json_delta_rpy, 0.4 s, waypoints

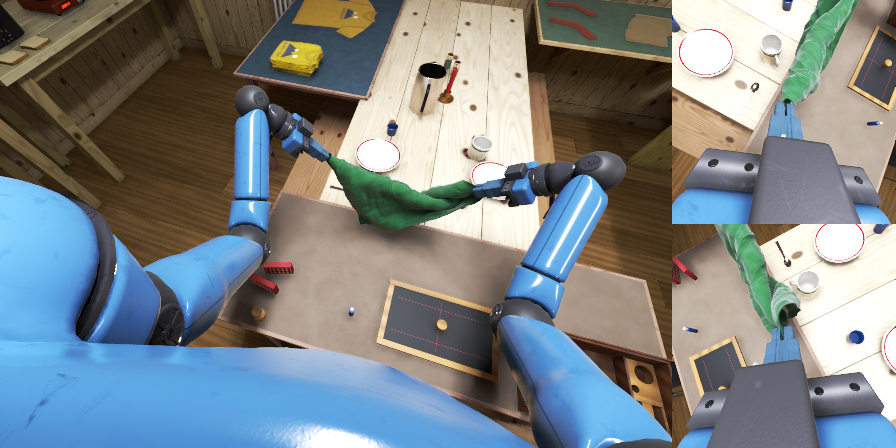R 622 -197 297, 20 64 -75, 95 -30 0, 3. L 622 221 295, 23 -63 -74, -94 -35 0, 1. Base. Camera 95 20 867, 49 15 -86, 29 -96 0

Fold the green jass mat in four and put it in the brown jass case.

{"right": {"position": {"x": -4.9, "y": -11.5, "z": -24.1}, "rotation": {"roll": 0.0, "pitch": 0.0, "yaw": 3.9}, "grip": 0.06}, "left": {"position": {"x": -5.6, "y": 3.6, "z": -18.5}, "rotation": {"roll": 0.0, "pitch": 0.0, "yaw": -3.9}, "grip": 0.00}}
